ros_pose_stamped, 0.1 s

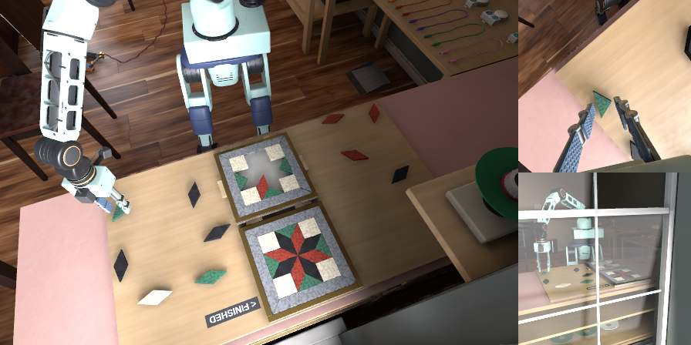R 511 -367 52, 0 0 -100, 23 97 0, 44. Base. Camera 960 16 870, -51 5 -86, 16 99 -4
pose: {position: {x: 0.5106, y: -0.3672, z: 0.0521}, orientation: {x: -0.115, y: -0.993, z: -0.001, w: 0.001}}
gripper: {position: 0.0440}
base: {forward: 0.0000, left: 0.0000, turn_left: 0.000}

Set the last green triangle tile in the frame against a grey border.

pose: {position: {x: 0.5105, y: -0.3682, z: 0.0411}, orientation: {x: -0.115, y: -0.993, z: -0.001, w: 0.001}}
base: {forward: -0.0001, left: 0.0002, turn_left: 0.000}
